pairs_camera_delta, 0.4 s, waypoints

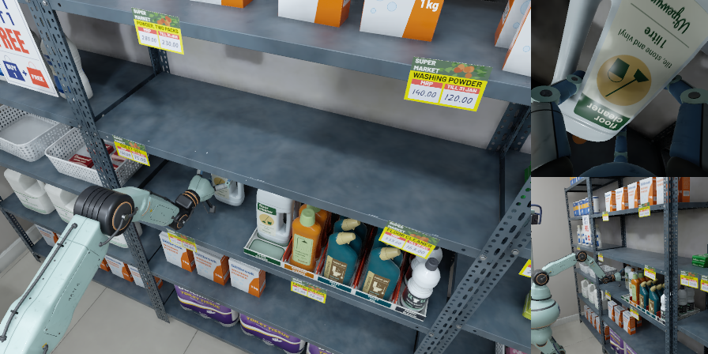R -163 -25 1374, 52 -59 61, -85 -36 38, 103, tips 0 -59 148, 49 35 146, -49 33 146. Base. Camera 1071, 0 -72 -69

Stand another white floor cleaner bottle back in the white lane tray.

position x=+1 y=-10 z=-10 rotation rx=+0.2 ry=-0.1 rz=+0.2 grip=-16 thumb thumb_x=+0 thumb_y=+24 thumb_z=-4 index index_x=-8 index_y=-12 index_z=+0 middle middle_x=+10 middle_y=-26 middle_z=-1 | base forward=+0 left=+0 turn_left=+0.0
